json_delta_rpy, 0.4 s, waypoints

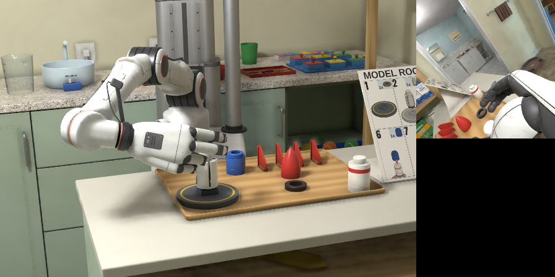R 659 72 151, -75 57 -34, 61 79 -1, 64, tips 22 24 177, 34 109 178, 9 109 178, -14 57 94, -31 56 83. Base. Camera 2207 110 602, -96 -2 -28, -1 100 -3

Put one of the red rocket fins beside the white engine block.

{"arm": {"position": {"x": -5.7, "y": 2.7, "z": 9.5}, "rotation": {"roll": -1.1, "pitch": -1.4, "yaw": 1.5}, "grip": 0.42, "thumb": {"thumb_x": 0.0, "thumb_y": 6.0, "thumb_z": 0.0}, "index": {"index_x": 0.0, "index_y": -6.0, "index_z": 0.0}, "middle": {"middle_x": 0.0, "middle_y": -6.0, "middle_z": 0.0}, "ring": {"ring_x": 0.0, "ring_y": 0.0, "ring_z": 0.1}, "little": {"little_x": 0.2, "little_y": -0.6, "little_z": 1.0}}, "base": {"forward": -0.1, "left": 0.2, "turn_left": 0.0}}
